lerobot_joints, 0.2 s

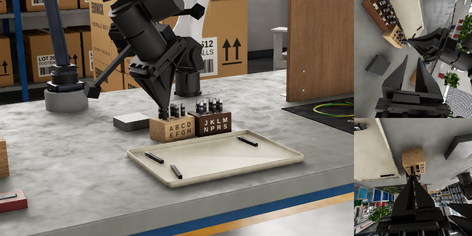R joints 42 29 81 48 62 -49, 373 47 74, -6 57 -82, -99 -11 -1, 5. L joints 66 -29 144 17 120 -83, 290 91 152, 72 -38 -57, 35 -52 78, 25. Camera 1297 -476 330, -83 50 -26, 52 85 -3
{"right_j1.pos": 41.8, "right_j2.pos": 29.4, "right_j3.pos": 80.7, "right_j4.pos": 47.5, "right_j5.pos": 62.1, "right_j6.pos": -49.1, "right_grip.pos": 6, "left_j1.pos": 65.6, "left_j2.pos": -29.2, "left_j3.pos": 143.6, "left_j4.pos": 17.1, "left_j5.pos": 120.0, "left_j6.pos": -83.2, "left_grip.pos": 33}

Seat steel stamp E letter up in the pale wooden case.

{"right_j1.pos": 41.8, "right_j2.pos": 29.4, "right_j3.pos": 82.2, "right_j4.pos": 45.7, "right_j5.pos": 62.1, "right_j6.pos": -49.0, "right_grip.pos": 0, "left_j1.pos": 65.6, "left_j2.pos": -29.2, "left_j3.pos": 143.6, "left_j4.pos": 17.1, "left_j5.pos": 120.0, "left_j6.pos": -83.2, "left_grip.pos": 33}
